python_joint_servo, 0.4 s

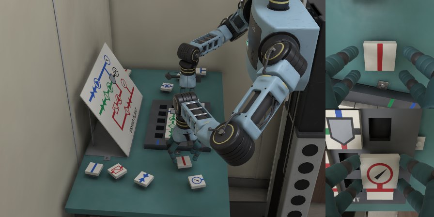R joints 6 50 -40 126 -139 93 -35, 318 -208 843, 0 0 -100, -6 -100 0, 42, tips 19 -29 130, 19 30 131, -19 29 131, -19 -29 131. L joints 47 47 -82 119 -127 83 83, 338 140 839, 0 0 -100, 98 18 0, 54, tips 19 36 131, 19 -34 131, -19 -35 131, -19 35 131. Torso joints 766. Base. Camera 384 1282 1808, 2 -83 -56, -100 -2 -1
right.servo_j([0.113, 0.877, -0.691, 2.205, -2.420, 1.626, -0.612])
right.gripper.move(0.042)
right.move_thumb(0.019, -0.029, 0.130)
right.move_index(0.019, 0.030, 0.131)
right.move_middle(-0.019, 0.029, 0.131)
right.move_ring(-0.019, -0.029, 0.131)
left.servo_j([0.818, 0.824, -1.438, 2.075, -2.222, 1.443, 1.443])
left.gripper.move(0.054)
left.move_thumb(0.019, 0.036, 0.131)
left.move_index(0.019, -0.034, 0.131)
left.move_middle(-0.019, -0.035, 0.131)
left.move_ring(-0.019, 0.035, 0.131)
torso.move(0.766)
base.move(0.000, 0.000, 0.000)

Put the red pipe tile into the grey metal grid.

right.servo_j([0.099, 0.862, -0.722, 2.148, -2.460, 1.569, -0.629])
right.gripper.move(0.028)
right.move_thumb(0.019, -0.013, 0.126)
right.move_index(0.019, 0.004, 0.122)
right.move_middle(-0.019, 0.003, 0.122)
right.move_ring(-0.019, -0.005, 0.123)
left.servo_j([0.788, 0.798, -1.463, 2.017, -2.268, 1.400, 1.436])
left.move_index(0.019, -0.035, 0.131)
